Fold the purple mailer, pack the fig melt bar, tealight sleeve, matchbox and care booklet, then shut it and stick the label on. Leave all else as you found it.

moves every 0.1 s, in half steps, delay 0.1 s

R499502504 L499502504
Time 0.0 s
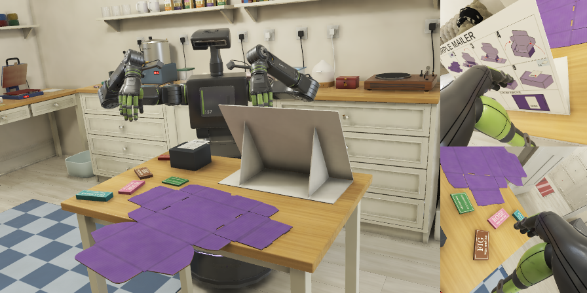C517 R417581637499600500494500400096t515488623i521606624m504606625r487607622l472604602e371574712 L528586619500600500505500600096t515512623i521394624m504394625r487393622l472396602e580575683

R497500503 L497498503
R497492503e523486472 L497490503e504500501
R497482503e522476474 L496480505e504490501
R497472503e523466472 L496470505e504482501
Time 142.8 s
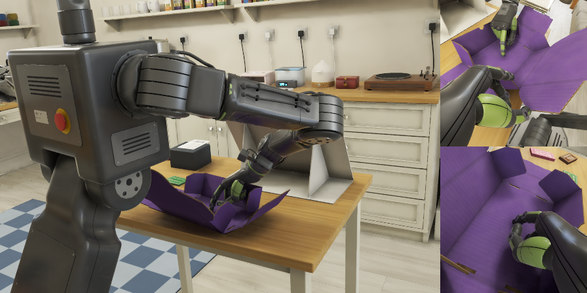C517 R497633518482594471424505565000t533578594i528610622m505540564r490537558l478537554e546553455 L426608531500568427402486488050t524478628i525393624m505434620r490462562l478462556e339534558

Lt493524495m501473501
Lr500499501l500499501
Lr500499501l501499501
Lt499499501i500502501m500501500r500499501
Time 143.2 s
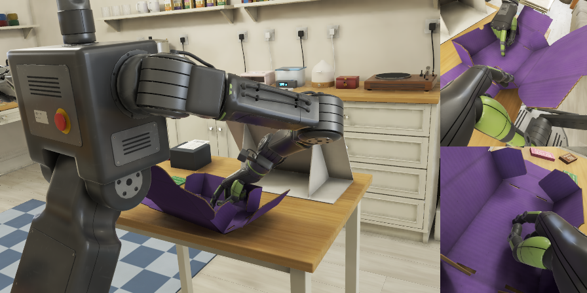C517 R497633518482594471424505565000t533578594i529610621m505540564r490537558l478537554e546553455 L426608531500568427402486488096t516512623i524394624m507394626r490461564l478461559e339534558

L506498505504504498500r500499501
R503512497 L515496513510508498500r500499501
L521496518514512499500t500494502i500504501m500502500l500500499
L523496519517512499500t500498501i500502501m500500499
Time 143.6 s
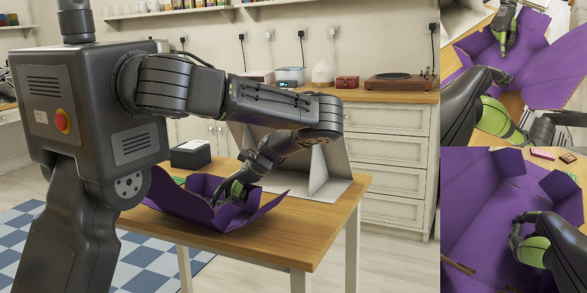C517 R497633518482594470424505565000t533578594i529610621m505540564r490537558l478537554e546553456 L429608533497573431401488492096t515509624i524397625m507396626r490460566l479461560e341536559

L526496519515512497500t500496500i500505500m500504499
Ri494496501 L527496520515514497500t500497500i500504500m500505500
L526496519515514497500t500496500i500504500m500506501
L527494520517514496500t500497500i500501500m500503500
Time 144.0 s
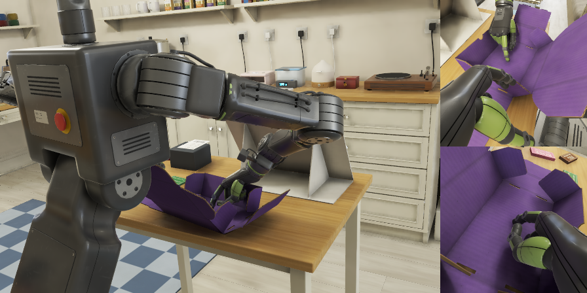C517 R497633518482594470424506565000t533578594i529610621m505540564r490537558l478537554e546552456 L434607538492579440400490500088t515504625i524403626m506400625r490460566l479461559e344538561

Ri494496501 L527494520515514494500t500484501i500507501m500508500r500500499l500500499
L527494518514514496500t500496500i500504500m500505500r500500501l500500501e527508518
L528496516514516496500t500498499m500505500r500500501l500500501
Ri494495502 L527496515514516496500t500501499i500501499m500505500
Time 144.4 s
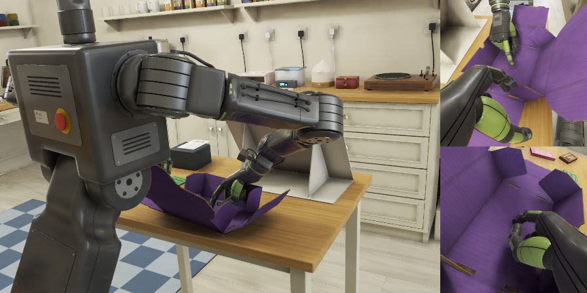C517 R497633518482594470424506565000t533578594i529610621m505540564r490537558l478537554e546552456 L439607543489586450401493510073t515495625i523408626m506407625r490460566l479461559e349541565

Ri494496502 L524496512514514496500t500498500i500502500m500505500
Ri493494502 L525496511515514494500t500495500i500504500m500505500
Ri493495502 L524496509515514494500i500504500m500504500
L522496505515514494500t500496500m500505500
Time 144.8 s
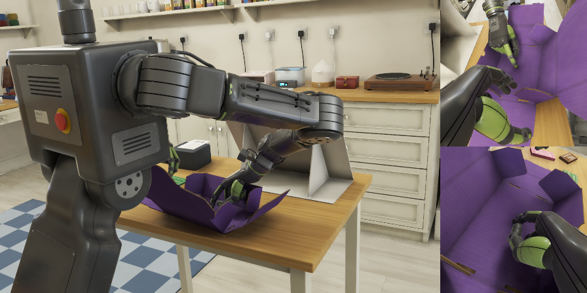C517 R497633518482594470424506565000t533578594i529610621m505540564r490537558l478537554e546552456 L445607546487591461402495521066t515493625i523411626m506413625r490460566l478461560e355544568

L520498501515514494500t500496500i500504500m500504500
L518498497515514494500t500496500i500504500m500505500
L517498496515514494500t500496500i500504500m500504500
L514500493515512494500t500496500i500504500m500505500
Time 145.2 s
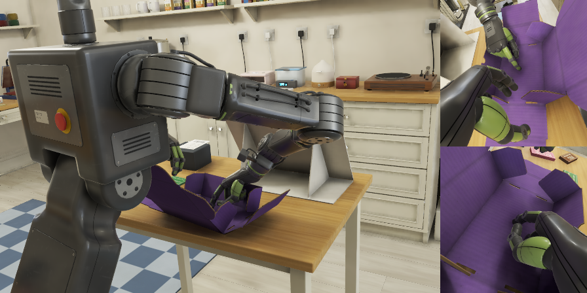C517 R497633518482594470424506565000t533578594i529610621m505540564r490537558l478537554e546552456 L449607547487595472405496531056t515488625i523416626m506419625r490460566l478461560e359545570

L512500489515512494500t500496500i500504500m500504500
L510500485515512494500t500496500i500505500m500505500
L507502480515512494500t500496500i500505500
L504502477515512494500t500496500i500505500m500505500
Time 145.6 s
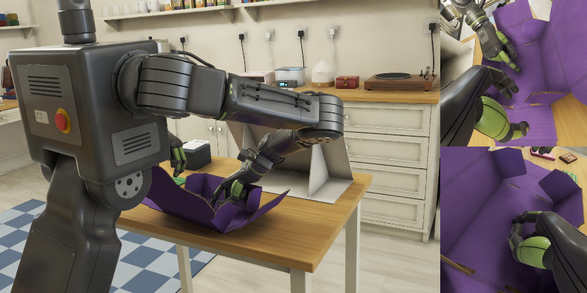C517 R497633518482594470424506565000t533578594i529610621m505540564r490537558l478537554e546552456 L452607545489598485408496539046t515484625i523421626m506425625r490460566l478461560e362546571

L502504473518512494500t500496500i500505500
L502504470518512494500t500496500i500506500m500505500
L500504469515510494500t500496500i500506500
L497504469515510494500t500496500i500505500
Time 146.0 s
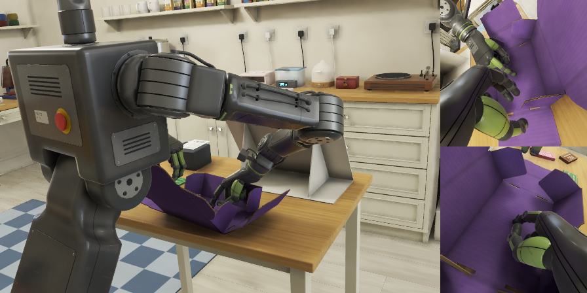C517 R497633518482594470424506565000t533578594i529610621m505540564r490537558l478537554e546552456 L453608540493600498412494547035t515479625i523428626m506430625r490460566l478461560e363548571

L498502477511506496500t500496499i500503499m500502499r500500499
L498500490504502498500t500499500i500501500m500501500r499500500
Lt500496499i500503499m500502499r500500499l500500499
Lt500490498i500506499m500505499r500500497l501500497
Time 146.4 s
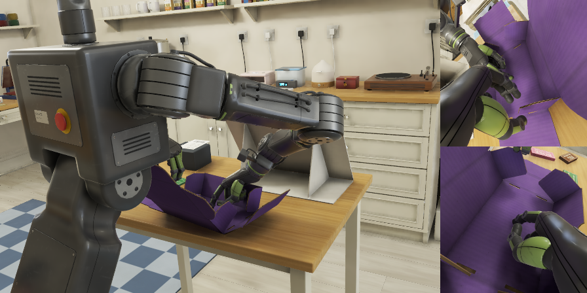C517 R497633518482594470424506565000t533578594i529610621m505540564r490537558l478537554e546552456 L452609536495600505413493549029t515475624i523432625m506432625r490460566l478461560e364549571

Lt499500500i501500500m500499500r500500501l501500500
L497510497i500497501r500500501
Ri493495502 L493522496t500505501
L493532496
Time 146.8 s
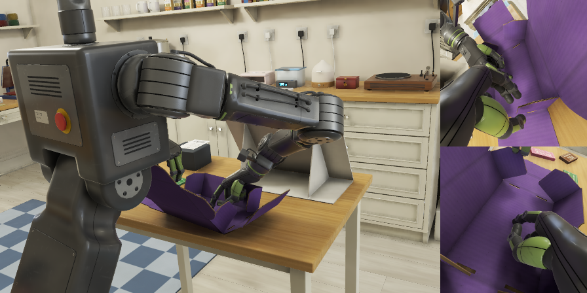C517 R497633518482594470424506565000t533578594i529610621m505540564r490537558l478537554e546552456 L451611536495600505413493549027t515474624i524432625m506432625r490460566l479461559e363550570

L496534499
L496536499
L497536500
L499524502
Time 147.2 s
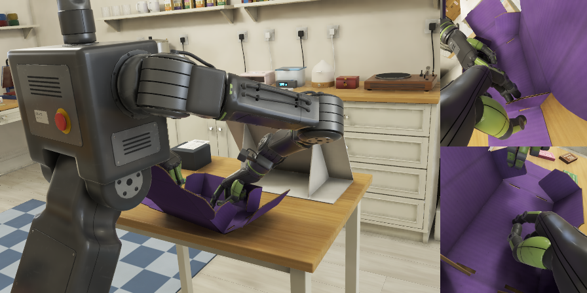C517 R497633518482594470424505565000t533578594i529610621m505540564r490537558l478537554e546552456 L451619536495600505413493549028t515474624i523432626m506432625r490460566l479461560e363552569

L499508502
L498500499
Lt500498500i500503500m500502500
Lt500496500i500505500m500504500
Lt500496500i500506499m500504500
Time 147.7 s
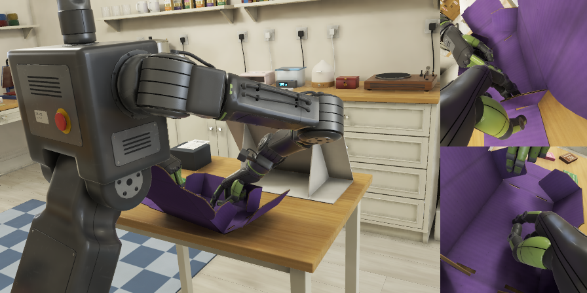C517 R497633518482594470424505565000t533578594i529610621m505540564r490537558l478537554e546552456 L451621536495600505413493549027t515474624i523432626m506432625r490460566l479461560e363553569

Lt500496500i500506499m500504500
Lt500497500i500505500m500504500
Lt500497500m500504500
Lt500497500i500504500m500504500
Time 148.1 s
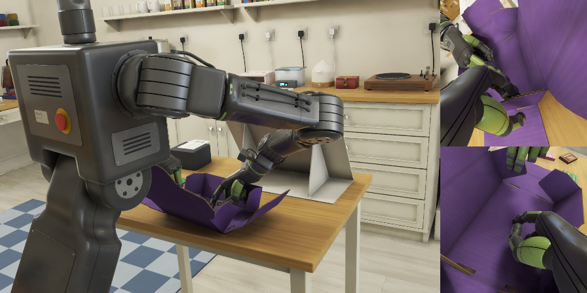C517 R497633518482594470424505565000t533578594i529610621m505540564r490537558l478537554e546552456 L451621536495600505413493549016t515469624i523440625m506437625r490460566l479461560e363553569

Lt500496500i500505500m500504500
Li500505500m500504500
Lt499496500i500505500m500504500
Lt499496500i500505500m500505500
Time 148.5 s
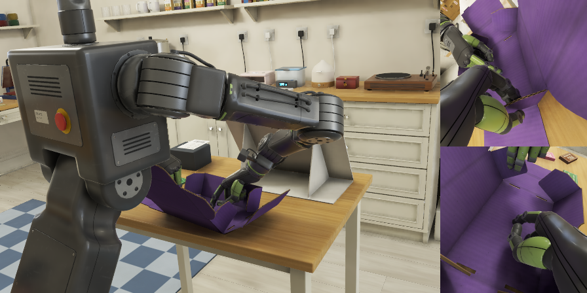C517 R497633518482594470424505565000t533578594i529610621m505540564r490537558l478537554e546552456 L451621536495600505413493549007t516465624i524445625m506442625r490460566l479461560e363553569

Lt500496500m500505500
Lt500501500i500501500m500505500
Lt501491497i499505498m500502498r500500499l500500499
Lt502479491i497510495m499506495r500500497l500500498
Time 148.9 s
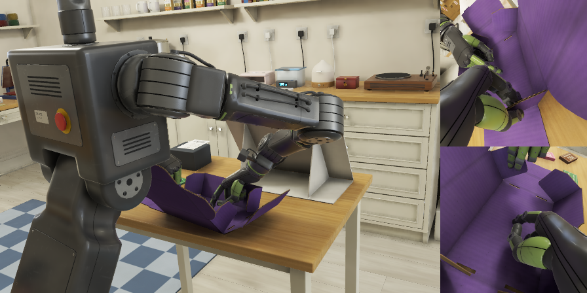C517 R497633518482594470424505565000t533578594i529610621m505540564r490537558l478537554e546552456 L451621536495600505413493549001t515464625i524448626m506447626r490460566l479461560e363553569

Lt504469486i496514493m499510493l500500497
Li496515493m499512493r500500497
Lr500500497l501499498
Lt504473487i497516493r500500497l501499498
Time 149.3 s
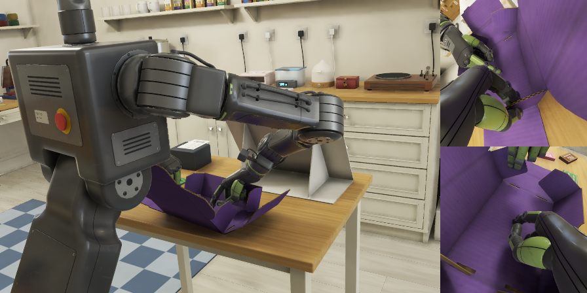C517 R497633518482594470424505565000t533578594i529610621m505540564r490537558l478537554e546552456 L451621536495600505413493549000t515461624i523448625m507448624r490460563l479461557e363553569

Lr500500497l501499498
Lr500500497l500500498
hold
Lt504472486i502516492m498511494r500499498l500500498
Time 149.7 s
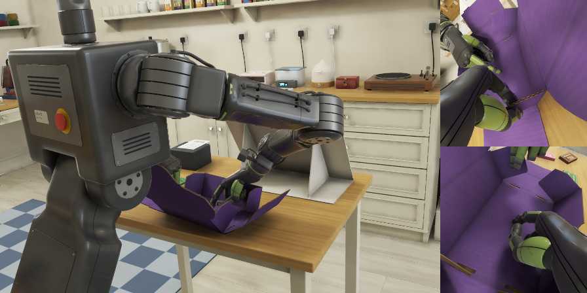C517 R497633518482594470424505565000t533578594i529610621m505540564r490537558l478537554e546552456 L451621536495600505413494549000t514461624i517449625m507448624r490460559l479460554e363553569

hold
hold
Li497514493m501510494r499499499l500499499
L502502504
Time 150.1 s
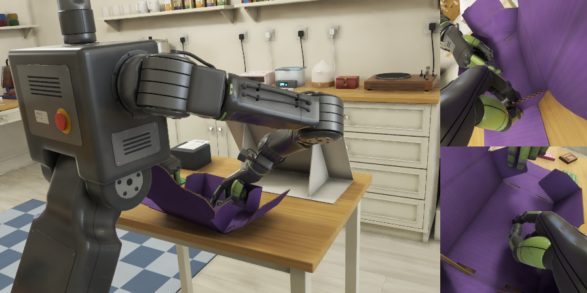C517 R497633518482594470424505565000t533578594i529610621m505540564r490537558l478537554e546552456 L451621536495600505413494549000t515461624i524449625m504448624r491459558l479460552e363553569

L506508515
L509514523t502473487i498515494r500499499l500499499
L510518522
L513522519i500518492r500499499
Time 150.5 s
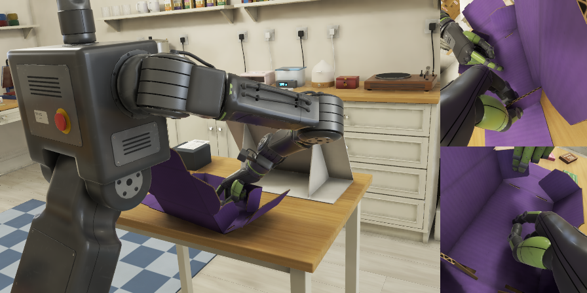C517 R497633518482594470424506565000t533578594i529610621m505540564r490537558l478537554e546552456 L452622539495600504413494549000t515460623i519448625m506448624r490458557l478458551e364554569

L511526515i502519491
Ri493494501 L505522509
L499512502t500473487i498516493m499509496
Li496513494
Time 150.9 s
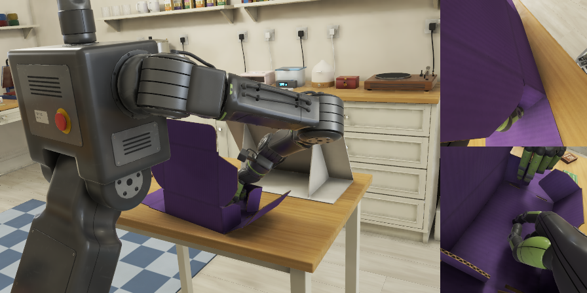C517 R497633518482594470424505565000t533578594i529610621m505540564r490537558l478537554e546552456 L455627542496600504413494549000t517461624i524449625m506449623r490457556l478458551e367555569

Ri493493502
Ri494494502 Lt499473487i498516493
R503510497
R503492497
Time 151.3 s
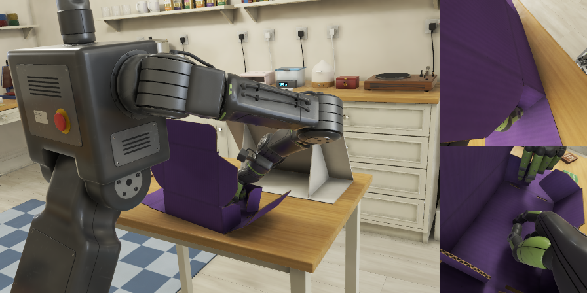C517 R497633518482594470424506565000t533578594i528610621m505540564r490537558l478537554e546552456 L454626542496600505413494549000t516461623i523448626m504449624r490457556l478458551e367555569

R503466497i494494503 L496508499i494513494m501508496
R496442499494500498500
R486428504492498504500i504503500e507462511
R474420512488494511500i506505498e498468527 Lt497473487i495515493
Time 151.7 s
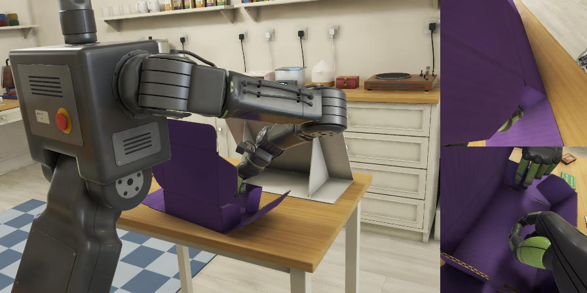C517 R497627518483593468424508565000t533578594i522605623m505540564r490537558l478537554e547548455 L455627542496600504413494549000t517461624i525448626m505449624r490457556l478458551e367555569

R463414519485490518500e489476541
R458414519481488523500
R456412521481488523500 Li498517492
R456418518482490521500
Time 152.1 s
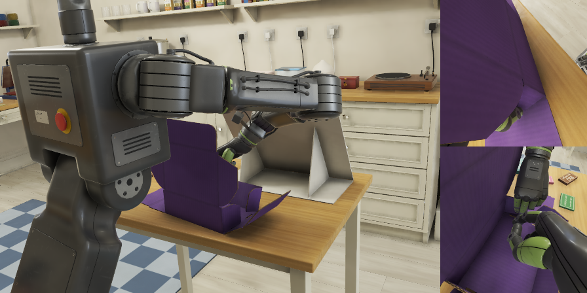C517 R490608522475587457419505559000t533578594i528609621m505540564r490537558l478537554e546543463 L454627542495600504413494549000t515460623i521448626m506449624r490457556l478458551e367556569

R456422512483492520500e481486539
R457448492488494514500e490488521
R459476471e504494495
R465496458e512502479
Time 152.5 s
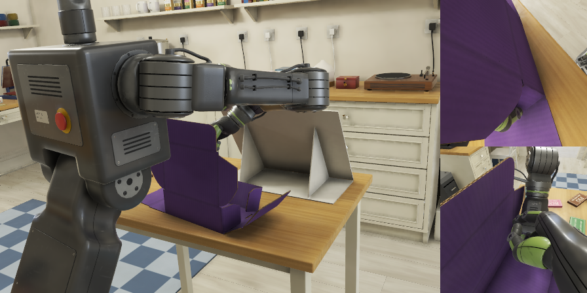C517 R480592523466577446415500553000t533578594i528610621m505540564r490537558l478537554e542540470 L454627542495600504413494549000t515460623i520448625m506449624r490457556l478458551e367555569

R468500457e512500479
R467502459i501500500e510500482
R467500462e507496488
R475500471e505500491 Lt498474487i499518491
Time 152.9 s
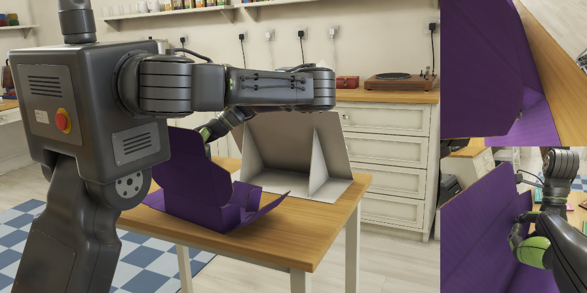C517 R472592515466577446416500554000t533578594i527610621m505540564r490537558l478537554e545540466 L454627542495600504413494549000t514460623i520448625m506449624r490457556l478458551e367555569

R492500488i502499501
R512498513i502498501 Li498517492
R531494534i502498501 Li497515493
R543496549498504496500 Li496513494
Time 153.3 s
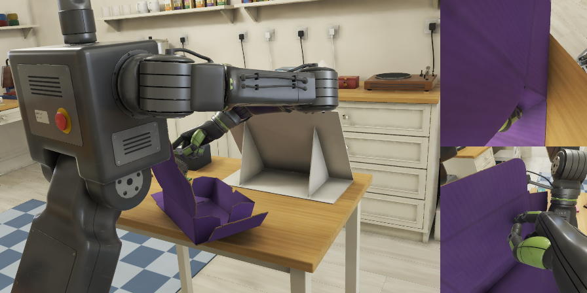C517 R471592513466577446416500554000t533578594i529610621m505540564r490537558l478537554e545540465 L455627542496600505413494549000t514460623i524449625m506448624r490457556l478458551e367555569

R546500554499512492500i499500500e492484519
R538506548499520486500e496478515 Li497515493
R529510540500526482500
R523516535500528479500 Li499517492
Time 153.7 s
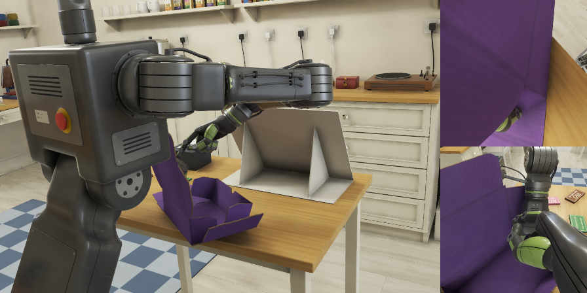C517 R480592524466578448420506560000t533578594i529609622m505540564r490537558l478537554e543537468 L454627542495600504413494549000t513460623i520448625m506448624r490457556l478458551e367555569

R523518535500528479500 Lt501474488i501520490
R523520535500528479500
R522522536500528479500 Li498516493
R520524538498530477500 Li496512495
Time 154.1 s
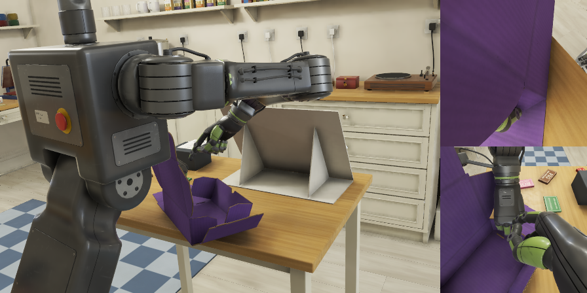C517 R485597533468583454437518575000t533578594i529610622m505540564r490537558l478537554e543533470 L455627542496600504413494549000t513460623i524449625m506448624r490457556l478458551e367556569

R519524540500530479500e488476521 Li495510496
R519524540500528479500e482474527 Le503496503
R519526540497528479500 Lt501475488i496514493m499511494
R519528542497530479500
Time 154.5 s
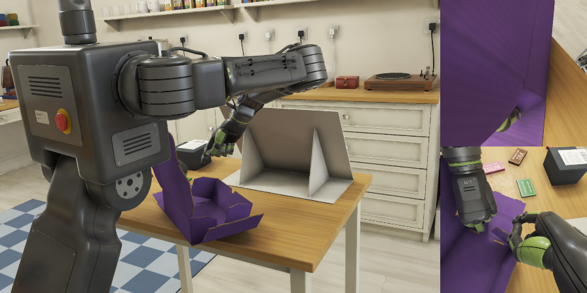C517 R489603541473587459458528587000t533578594i529610622m505540564r490537558l478537554e540529475 L454627542496600504413494549000t512460623i524448626m506447625r490457556l478458551e367555570

R516530540500528479500
R510530529501524483500 Lt502475488i497515493m501510495
R503534515500518487500
R493538496499510492500e491516511 Le500502500
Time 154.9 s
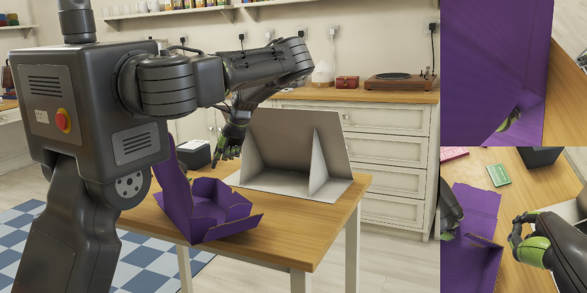C517 R493610550478590463481534592000t533578594i529610622m505540564r490537558l478537554e535526481 L454627542495600504413494549000t512460623i524448625m504447624r490457556l478458551e367555570

R481536482e500530500 Li494512495
R478520474e509526489
R479500475
R482488477 Lt503475488i495516493m500511494
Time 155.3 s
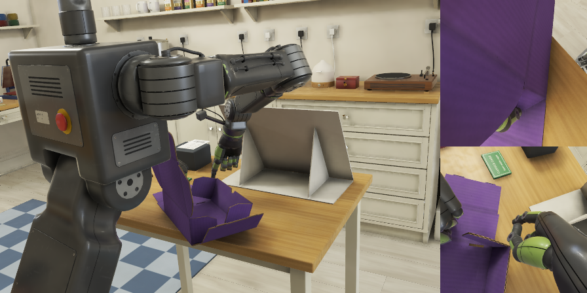C517 R490617548479591463487535593000t533578594i529610622m505540564r490537558l478537554e534530482 L454627542495600504413494549000t513460623i525448626m505447625r490457556l478458551e367555570

R482488477
R482486477e509492489
R482488477e510508488
R487492484e506510492
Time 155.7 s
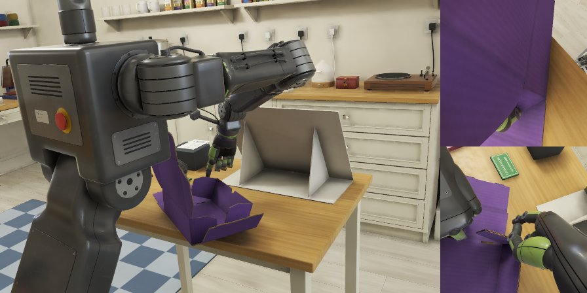C517 R486615543479591464487534593000t533578594i529610622m505540564r490537558l478537554e536528480 L454627542496600504413494549000t513460623i524448626m506447624r490457556l478458551e367555570

hold
R500498497
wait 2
R500498497
Lt504475489i496517492
